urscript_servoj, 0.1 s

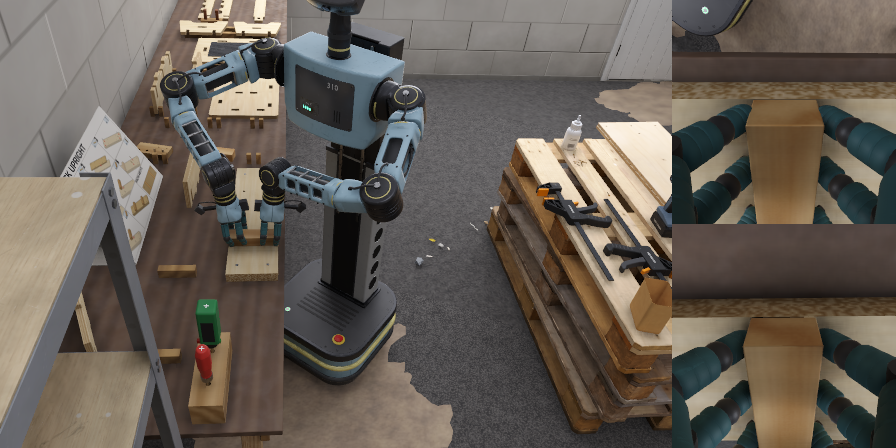R joints 78 33 -102 99 -95 69 27, 415 -69 51, -10 13 -99, -77 -63 0, 33, tips 18 -25 130, 19 24 130, -19 24 130, -19 -25 130. L joints 67 23 -95 110 -119 79 128, 358 -1 50, 6 -8 -99, 78 63 0, 33, tips 19 25 130, 19 -24 131, -19 -24 130, -19 25 130. Torso joints 730. Base. Camera 1245 798 1105, -64 -42 -65, -58 82 5
servoj([1.3530, 0.5699, -1.7722, 1.7284, -1.6572, 1.2043, 0.4777]) # right
rq_move(180) # right
set_thumb([0.018, -0.025, 0.130]) # right
set_index([0.019, 0.024, 0.130]) # right
set_middle([-0.019, 0.024, 0.130]) # right
set_ring([-0.019, -0.025, 0.130]) # right
servoj([1.1707, 0.4047, -1.6654, 1.9166, -2.0704, 1.3839, 2.2389]) # left
rq_move(180) # left
set_thumb([0.019, 0.025, 0.130]) # left
set_index([0.019, -0.024, 0.131]) # left
set_middle([-0.019, -0.024, 0.130]) # left
set_ring([-0.019, 0.025, 0.130]) # left
set_torso([0.730])
set_base([0.000, 0.000, 0.0000])

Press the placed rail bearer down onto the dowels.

servoj([1.3542, 0.5616, -1.7799, 1.7300, -1.6764, 1.2030, 0.4943]) # right
rq_move(214) # right
set_thumb([0.018, 0.003, 0.118]) # right
set_index([0.019, -0.017, 0.107]) # right
set_middle([-0.019, -0.018, 0.107]) # right
set_ring([-0.019, 0.017, 0.108]) # right
servoj([1.1640, 0.3988, -1.6717, 1.9019, -2.0774, 1.3772, 2.2354]) # left
rq_move(214) # left
set_thumb([0.019, -0.005, 0.117]) # left
set_index([0.019, 0.017, 0.107]) # left
set_middle([-0.019, 0.017, 0.107]) # left
set_ring([-0.019, -0.017, 0.107]) # left
set_base([0.000, 0.000, -0.0005])
